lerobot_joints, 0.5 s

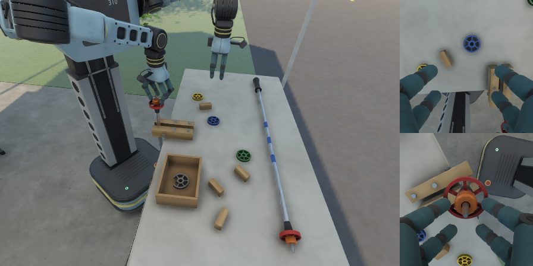R joints 105 8 -110 111 -82 68 88, 327 39 928, 0 0 -100, -98 -19 0, 35, tips 19 -26 131, 19 25 131, -19 20 130, -19 -20 129. L joints 122 58 -121 112 -76 81 -10, 443 250 1009, 0 0 -100, 52 -85 0, 67, tips 19 41 131, 19 -42 131, -19 -41 131, -19 41 131. Torso joints 707. Base. Camera 881 -393 1399, -45 57 -69, 75 66 6
{"right_j1.pos": 104.9, "right_j2.pos": 8.1, "right_j3.pos": -109.8, "right_j4.pos": 110.8, "right_j5.pos": -82.0, "right_j6.pos": 68.4, "right_j7.pos": 87.7, "right_grip.pos": 32, "right_thumb_x.pos": 18.6, "right_thumb_y.pos": -26.0, "right_thumb_z.pos": 130.8, "right_index_x.pos": 18.6, "right_index_y.pos": 25.4, "right_index_z.pos": 130.8, "right_middle_x.pos": -18.6, "right_middle_y.pos": 19.7, "right_middle_z.pos": 129.5, "right_ring_x.pos": -18.6, "right_ring_y.pos": -19.7, "right_ring_z.pos": 129.5, "left_j1.pos": 122.0, "left_j2.pos": 57.9, "left_j3.pos": -121.1, "left_j4.pos": 111.7, "left_j5.pos": -75.9, "left_j6.pos": 81.0, "left_j7.pos": -10.1, "left_grip.pos": 60, "left_thumb_x.pos": 18.7, "left_thumb_y.pos": 41.1, "left_thumb_z.pos": 131.0, "left_index_x.pos": 18.6, "left_index_y.pos": -41.6, "left_index_z.pos": 130.7, "left_middle_x.pos": -18.6, "left_middle_y.pos": -40.9, "left_middle_z.pos": 131.0, "left_ring_x.pos": -18.6, "left_ring_y.pos": 40.8, "left_ring_z.pos": 130.8, "t1.pos": 707.1, "forward.pos": 0.0, "left.pos": 0.0, "turn_left.pos": 0.0}

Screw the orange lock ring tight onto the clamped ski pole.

{"right_j1.pos": 103.7, "right_j2.pos": 11.6, "right_j3.pos": -108.8, "right_j4.pos": 116.1, "right_j5.pos": -84.6, "right_j6.pos": 69.8, "right_j7.pos": 18.2, "right_grip.pos": 31, "right_thumb_x.pos": 18.7, "right_thumb_y.pos": -25.2, "right_thumb_z.pos": 130.8, "right_index_x.pos": 18.6, "right_index_y.pos": 25.1, "right_index_z.pos": 130.8, "right_middle_x.pos": -18.6, "right_middle_y.pos": 24.6, "right_middle_z.pos": 130.9, "right_ring_x.pos": -18.6, "right_ring_y.pos": -25.0, "right_ring_z.pos": 130.9, "left_j1.pos": 122.0, "left_j2.pos": 57.8, "left_j3.pos": -121.1, "left_j4.pos": 111.7, "left_j5.pos": -75.9, "left_j6.pos": 81.0, "left_j7.pos": -10.1, "left_grip.pos": 60, "left_thumb_x.pos": 18.7, "left_thumb_y.pos": 40.9, "left_thumb_z.pos": 131.3, "left_index_x.pos": 18.6, "left_index_y.pos": -42.1, "left_index_z.pos": 130.7, "left_middle_x.pos": -18.6, "left_middle_y.pos": -41.0, "left_middle_z.pos": 131.0, "left_ring_x.pos": -18.6, "left_ring_y.pos": 41.4, "left_ring_z.pos": 130.6, "t1.pos": 707.3, "forward.pos": 0.0, "left.pos": 0.0, "turn_left.pos": 0.0}
